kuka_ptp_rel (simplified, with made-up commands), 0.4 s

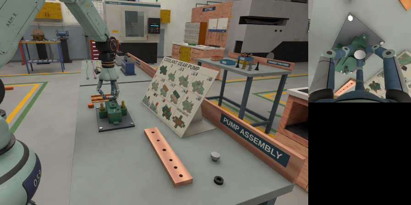R joints -43 27 104 -8 44 43, 344 333 88, 0 0 -100, 100 10 0, 35, tips 0 -26 147, 22 13 146, -22 13 147. Torso joints 274. Base. Camera 263 -536 409, 32 87 -38, 94 -33 2

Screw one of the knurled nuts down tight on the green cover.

PTP_REL {A1 0.03, A2 0.01, A3 -0.10, A4 0.18, A5 0.20, A6 -51.56}
GRIP(35.5)
